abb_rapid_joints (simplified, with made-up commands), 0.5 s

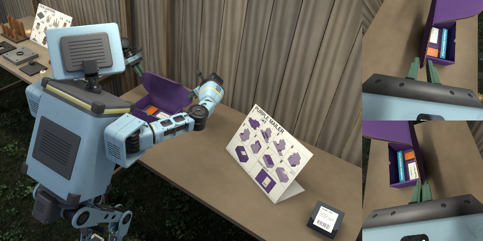R joints 118 32 -84 52 126 -80 -70, 664 -181 190, -1 67 -74, 100 -2 -3, 2. L joints 118 29 -80 47 122 -84 -71, 669 180 198, -3 -66 -75, -100 1 3, 20. Torso joints 376. Base. Camera -751 -1020 1324, 66 42 -62, 56 -83 4
T_ROB_R: MoveAbsJ [118.0,31.6,-83.5,52.5,125.6,-79.7,-69.5], v10, fine, tool0;
T_ROB_R: g_MoveTo 2.2;
T_ROB_L: MoveAbsJ [117.8,28.5,-79.7,47.3,122.3,-84.4,-71.4], v10, fine, tool0;
T_ROB_L: g_MoveTo 20.3;
Set_torso [376.5];
Set_base [0.0,0.0,0.0];

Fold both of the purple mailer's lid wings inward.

T_ROB_R: MoveAbsJ [117.9,31.4,-83.7,52.2,125.5,-79.8,-69.6], v10, fine, tool0;
T_ROB_R: g_MoveTo 0.0;
T_ROB_L: MoveAbsJ [116.8,27.9,-79.7,47.9,121.9,-83.1,-71.1], v30, fine, tool0;
T_ROB_L: g_MoveTo 0.3;
Set_base [0.0,-0.1,0.0];
